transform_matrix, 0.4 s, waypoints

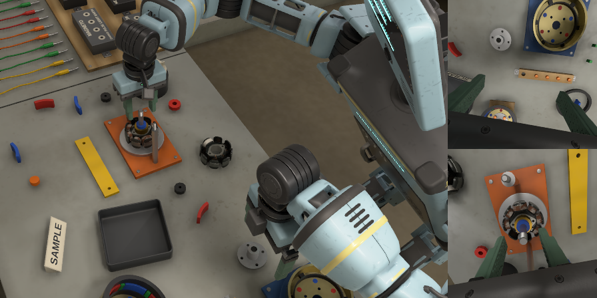R 562 -365 118, 0 -1 -100, 99 14 0, 49. L 487 112 218, 1 -1 -100, 0 100 -1, 110. Base. Camera 810 479 1029, -32 -56 -76, -91 40 9
right matrix: -0.142 0.990 -0.002 0.562 0.990 0.142 -0.006 -0.365 -0.005 -0.002 -1.000 0.118; gripper: 0.049
left matrix: -1.000 0.000 0.007 0.487 0.000 1.000 -0.006 0.112 -0.007 -0.006 -1.000 0.218; gripper: 0.110
base: 0.000 0.000 0.000

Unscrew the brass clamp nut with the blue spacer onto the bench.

right matrix: 0.269 0.963 0.002 0.563 0.963 -0.269 -0.001 -0.362 0.000 0.002 -1.000 0.070
left matrix: -1.000 -0.001 0.000 0.486 -0.001 1.000 0.000 0.112 0.000 0.000 -1.000 0.218
base: -0.001 0.000 0.000
